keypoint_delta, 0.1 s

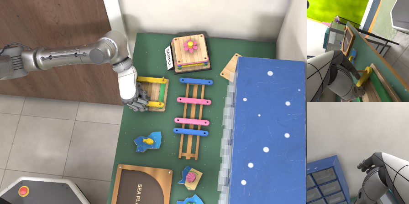R -61 951 99, 58 63 53, 76 -17 -63, 104, tips 9 -10 133, 25 112 135, 7 113 135, -11 113 131. L -121 1320 612, 56 83 -7, 12 1 99, 11, tips 15 -31 134, 16 -69 136, 7 -48 70, -11 -46 63. Base. Camera 1348, -7 90 42, 100 7 0

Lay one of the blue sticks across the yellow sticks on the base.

R500500500 L501494500499500495500500503t500498500i500500500m500501507r500501506 B500500500
